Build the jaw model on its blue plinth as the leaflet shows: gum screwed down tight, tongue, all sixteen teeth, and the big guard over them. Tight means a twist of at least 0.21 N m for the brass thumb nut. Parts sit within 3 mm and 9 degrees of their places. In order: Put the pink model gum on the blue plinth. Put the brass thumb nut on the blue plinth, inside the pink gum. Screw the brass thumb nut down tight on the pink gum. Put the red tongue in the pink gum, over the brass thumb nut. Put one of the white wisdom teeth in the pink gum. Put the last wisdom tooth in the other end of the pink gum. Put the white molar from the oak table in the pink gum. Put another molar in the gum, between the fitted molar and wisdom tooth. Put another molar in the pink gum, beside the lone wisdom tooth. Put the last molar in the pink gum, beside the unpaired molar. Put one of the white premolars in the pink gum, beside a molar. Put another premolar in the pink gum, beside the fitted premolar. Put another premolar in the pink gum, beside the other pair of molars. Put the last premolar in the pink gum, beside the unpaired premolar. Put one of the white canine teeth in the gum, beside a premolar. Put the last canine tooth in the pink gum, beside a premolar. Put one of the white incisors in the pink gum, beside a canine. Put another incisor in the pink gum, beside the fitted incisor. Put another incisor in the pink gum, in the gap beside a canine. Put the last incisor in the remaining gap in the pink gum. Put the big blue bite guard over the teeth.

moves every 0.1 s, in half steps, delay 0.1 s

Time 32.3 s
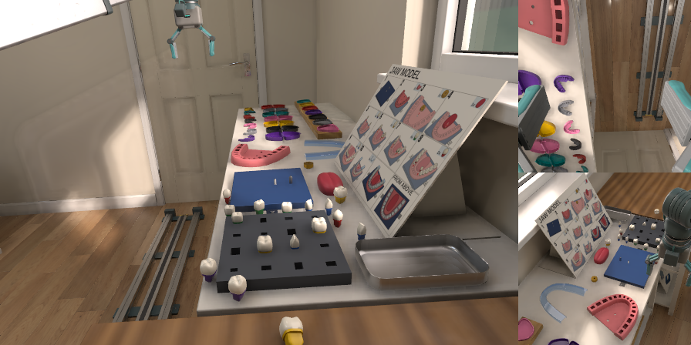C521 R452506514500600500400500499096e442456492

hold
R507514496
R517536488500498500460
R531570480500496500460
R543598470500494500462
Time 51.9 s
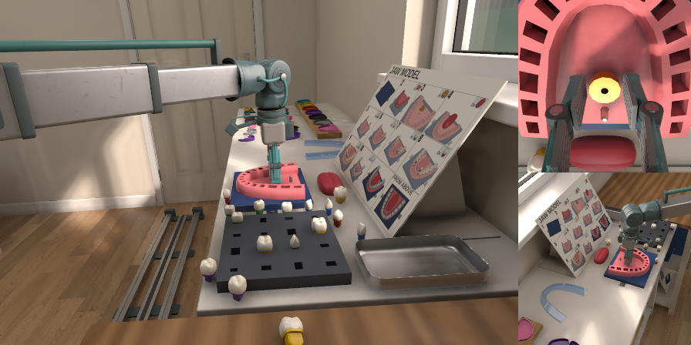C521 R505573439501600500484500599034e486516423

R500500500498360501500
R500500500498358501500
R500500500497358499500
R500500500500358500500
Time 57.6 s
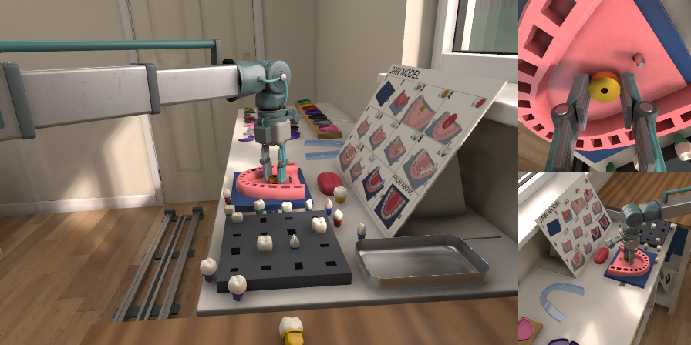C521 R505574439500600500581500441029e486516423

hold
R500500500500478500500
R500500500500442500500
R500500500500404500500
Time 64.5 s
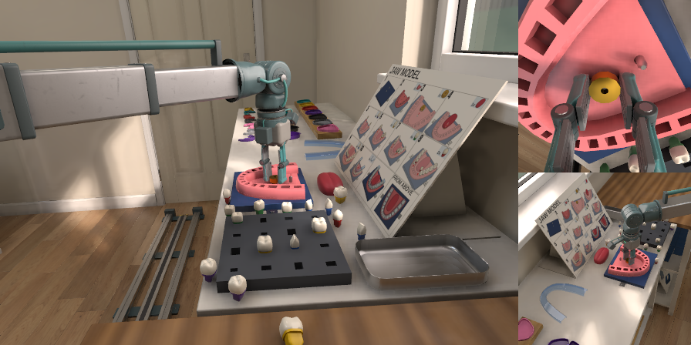C521 R505574439501600500582500443026e486516423

hold
hold
R500502500500498500510
R500502500500498500507
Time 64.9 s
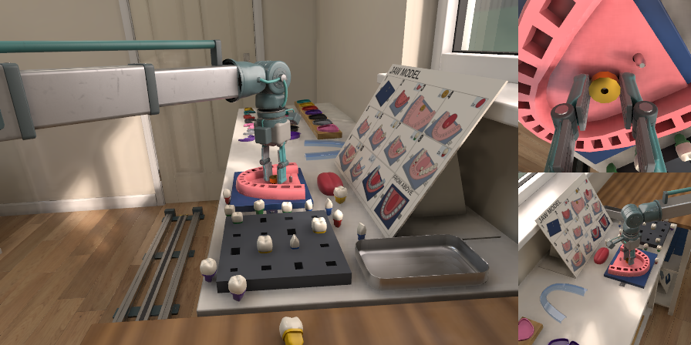C521 R505574439501600500580500441026e486516423

hold
hold
R500498500500480500500
R500498500500442500500
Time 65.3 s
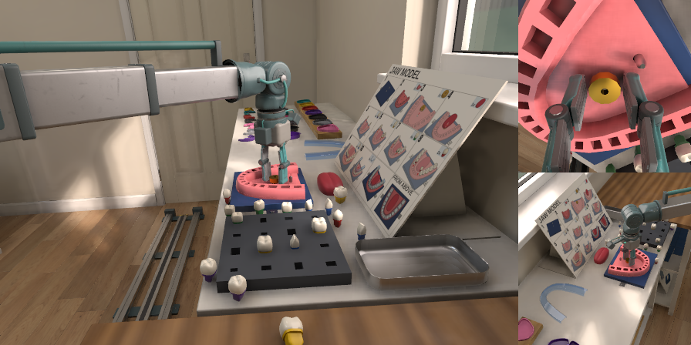C521 R505574439500600500581500442034e486516423

R500500500500404500500
R500500500500378500500
R500500500500366500500
R500500500500360500500
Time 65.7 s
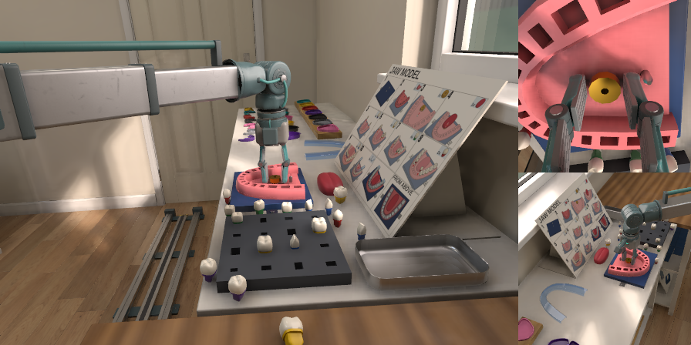C521 R505574439500600500600500494034e486516423

R500500500500360500500
R500500500499358498500
R500500500499358498500
R500500500497358499500
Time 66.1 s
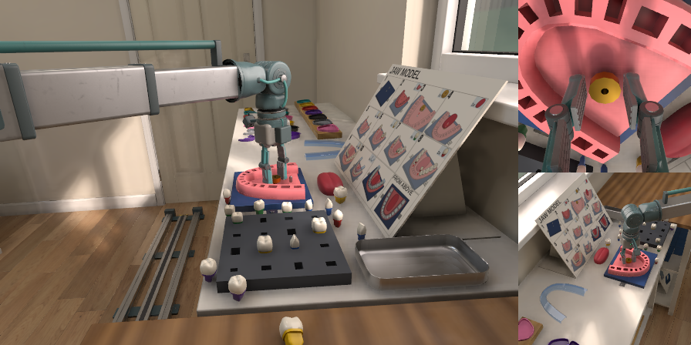C521 R505574439501600501571499570034e486516423

R500500500498358501500
R500500500498358501500
R500500500500358500500
R500500500500358500500
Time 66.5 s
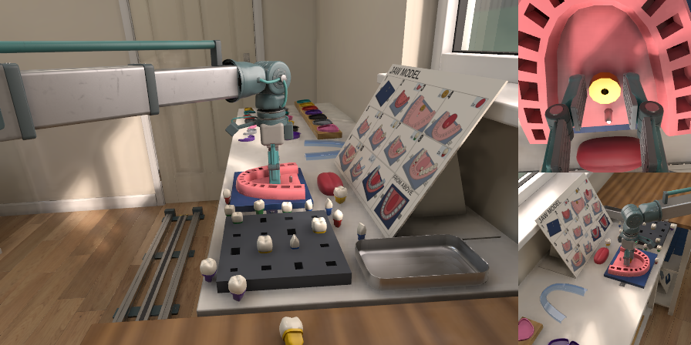C521 R505574439501600500505500600034e486516423

R500500500500358500500
R500500500498358501500
R500500500498358501500
R500500500499360498500
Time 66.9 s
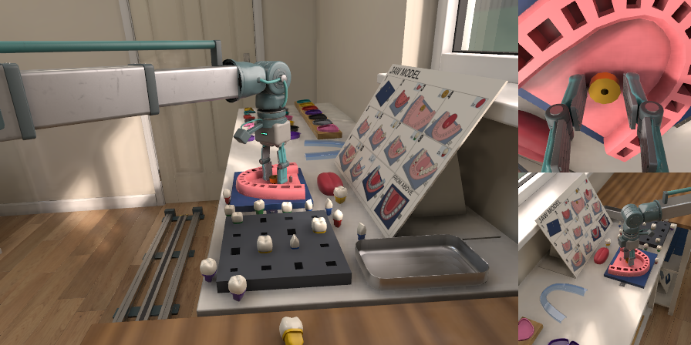C521 R505574439500600500421500562034e486516423

R500500500500360500500
R500500500500358500500
R500500500500358500500
R500500500500358500500
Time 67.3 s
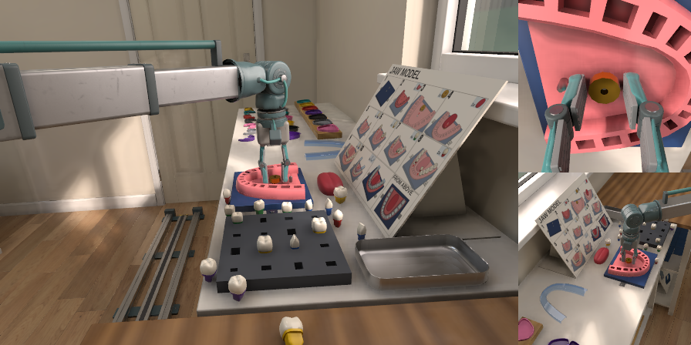C521 R505574439500600500402500482034e486516423

R500500500499358498500
R500500500499358498500
R500500500499358498500
R500500500498358501500
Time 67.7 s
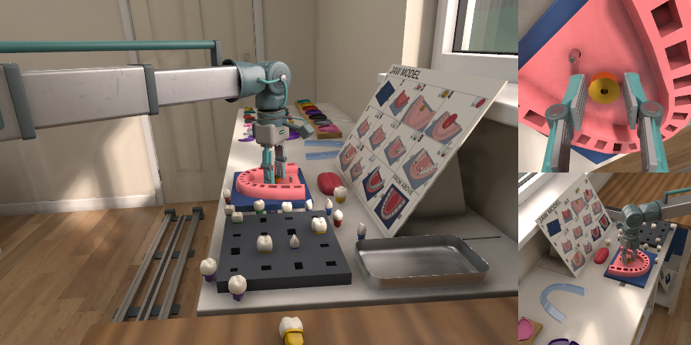C521 R505574439501600500448501414034e486516423

R500500500498364501500
R500500500500374500500
R500500500500402500500
R500500500500442500500
